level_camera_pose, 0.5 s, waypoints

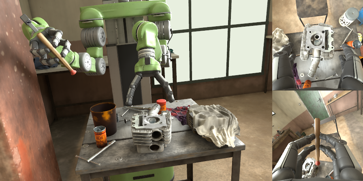R -229 46 572, 52 26 -81, -79 50 -35, 7, tips 18 -12 146, 18 11 146, -18 11 145, -18 -12 145. L 26 249 679, -2 90 -44, -100 0 4, 126, tips 19 75 147, 18 -74 146, -18 -74 146, -18 74 146. Base. Camera 398, -3 29 96, 100 9 0
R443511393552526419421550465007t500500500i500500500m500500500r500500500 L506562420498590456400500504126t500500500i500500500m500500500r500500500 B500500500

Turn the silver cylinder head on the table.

R443511393552526419420549465000t500524487i499465478m500466478r501537476 L507562420498590456400500504126r500499500
